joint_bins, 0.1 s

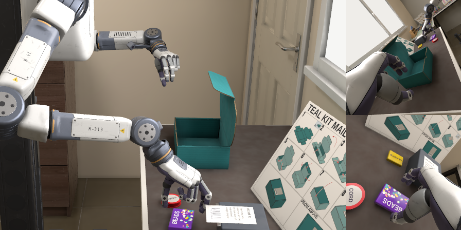R joints -33 48 12 114 30 -48 29, 380 -445 54, -1 0 -100, 98 -19 -1, 77, tips 15 1 124, 23 93 125, 7 93 125, -10 40 66, -21 40 59. L joints -17 44 9 111 110 -68 -76, 380 246 168, 16 -51 -85, -25 81 -53, 43, tips 15 -18 125, 23 -76 125, 6 -76 126, -10 -40 66, -21 -39 59. Torso joints 766. Base. Camera 240 -1583 720, 9 93 -35, 100 -8 3

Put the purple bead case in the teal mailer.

130 125 124 124 125 131 127 181 128 128 127 128 127 127 128 126 128 128 129 129 128 128 128 128 128 128 128 128 128 128 115 128 128 128 128 128 128 128 128 128 128 128 128 128 128 128 128 128 128 128
